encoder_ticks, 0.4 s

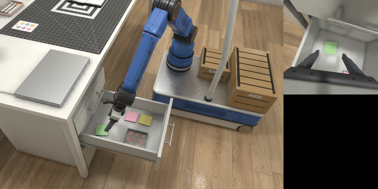R joints -73 43 93 -32 39 89, 598 711 101, 37 6 -93, 15 -99 0, 100. Camera 275 1417 1247, 12 -64 -76, -97 -25 5
1212,2538,3103,1679,2490,3065,100

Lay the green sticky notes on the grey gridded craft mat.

1215,2544,3102,1677,2482,3057,100
